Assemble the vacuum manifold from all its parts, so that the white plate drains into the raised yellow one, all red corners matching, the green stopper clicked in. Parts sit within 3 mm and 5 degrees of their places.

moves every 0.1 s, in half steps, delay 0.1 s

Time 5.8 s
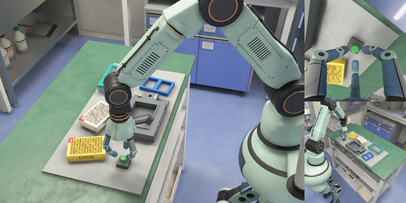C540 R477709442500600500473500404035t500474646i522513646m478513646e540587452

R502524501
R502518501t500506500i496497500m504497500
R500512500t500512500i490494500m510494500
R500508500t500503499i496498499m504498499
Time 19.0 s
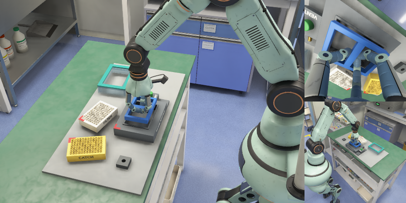C540 R491706492501600503473503404009t500483645i505509642m495509642e549582471

R499518502502502501500
R500520500
R500516500
R500520500
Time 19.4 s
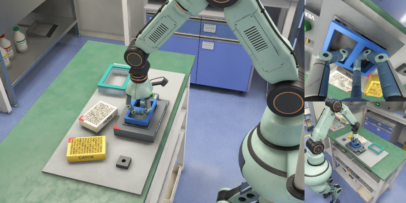C540 R491709492501600504472504404009t500483645i505509642m495509642e547583471

R500524500
R500526500
R500524500
R500516500
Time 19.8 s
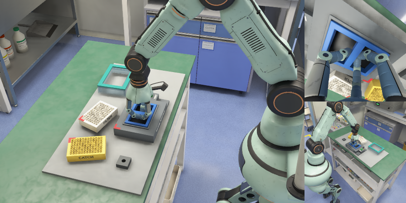C540 R490714492501600504472504404009t500483645i505509642m495509642e544586472

R500512500
hold
hold
Rt500523487i481485483m520485483
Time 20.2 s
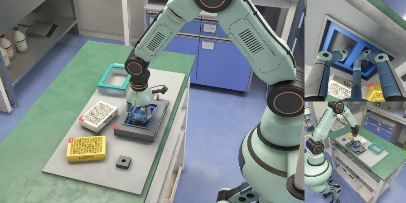C540 R490717492501600504472504404009t500483645i505509642m495509642e542587473

Rt500508496i493494495m507494495
R501498498t500499500i501500500m499500500
R501496498t500497500i502501500m498501500
R500492500t500496500i504502500m496502500
R500484500t500494500i510503502m489503502
R500476500t500494501i512502503m487503503
